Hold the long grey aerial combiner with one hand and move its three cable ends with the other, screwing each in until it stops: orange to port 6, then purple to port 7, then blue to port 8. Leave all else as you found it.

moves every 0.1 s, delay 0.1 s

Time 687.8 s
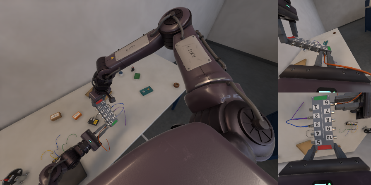C551 R437638340461592503444480419059e528535340 L450657310555521581567547442014e427621183

hold
hold
hold
hold
hold
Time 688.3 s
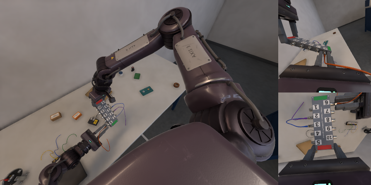C551 R437638340461592503444480419059e528535340 L450657310555521581567547442014e427621183

hold
hold
L501499499
L501499499500500500486
hold
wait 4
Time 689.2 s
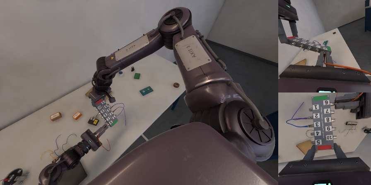C551 R436638340461592503444480419059e528535340 L450657310555521581567547442007e427621183

L501499499505502507500
L501499499518507526500
L501499499529510541500
L500499499532512546500
L500499499533512548500
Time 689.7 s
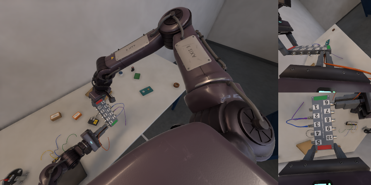C551 R436638340461592503444480419059e528535340 L450657310555520581540579453007e423619182

L500499500533512548500e478489503
L501499500533512548500
L501498499533512548500
L501498499533512547500
L501498500533512547500
